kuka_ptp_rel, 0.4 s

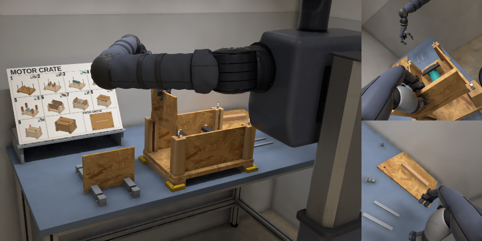R joints 36 58 -33 85 55 -59 15, 603 -439 200, 0 0 -100, 100 -1 0, 63, tips 15 8 124, 24 85 125, 6 85 125, -10 40 66, -21 39 59. L joints 80 46 -78 83 118 -71 -56, 549 159 307, -6 -8 -99, -3 100 -8, 5, tips 14 -37 125, 21 -57 126, 4 -57 127, -10 -40 66, -22 -39 60. Torso joints 776. Base. Camera -696 806 737, 81 -47 -35, -49 -87 4

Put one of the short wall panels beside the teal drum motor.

R: PTP_REL {A1 -0.04, A2 0.05, A3 0.02, A4 0.09, A5 0.00, A6 0.00, A7 0.05}
R: GRIP(63.0)
L: PTP_REL {A1 -0.95, A2 1.32, A3 0.07, A4 2.66, A5 -1.56, A6 2.47, A7 -0.31}
L: GRIP(0.0)
